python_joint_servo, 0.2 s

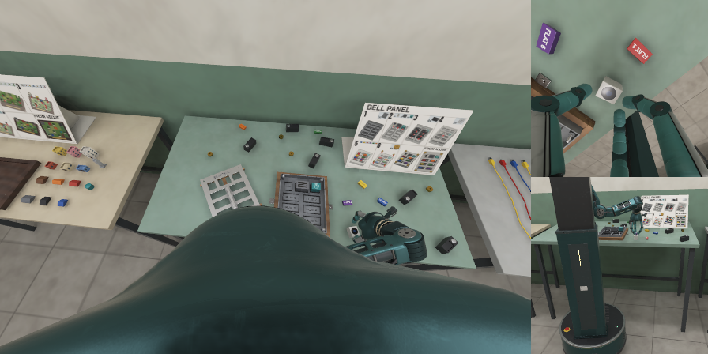R joints 83 16 90 40 -99 104, 200 -383 912, 0 0 -100, -100 -4 0, 39, tips 0 -54 152, 12 7 152, -12 7 152. Torso joints 788. Base. Head -7 62. Camera 94 -8 1664, 47 -5 -88, -12 -99 0
arm.servo_j([1.442, 0.278, 1.576, 0.704, -1.729, 1.823])
arm.gripper.move(0.039)
arm.move_thumb(0.000, -0.054, 0.152)
arm.move_index(0.012, 0.007, 0.152)
arm.move_middle(-0.012, 0.007, 0.152)
torso.move(0.788)
base.move(0.000, 0.000, 0.000)
head.move(-0.117, 1.083)

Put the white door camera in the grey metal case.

arm.servo_j([1.447, 0.273, 1.522, 0.701, -1.693, 1.775])
arm.gripper.move(0.038)
arm.move_thumb(0.000, -0.054, 0.153)
arm.move_middle(-0.013, 0.007, 0.152)
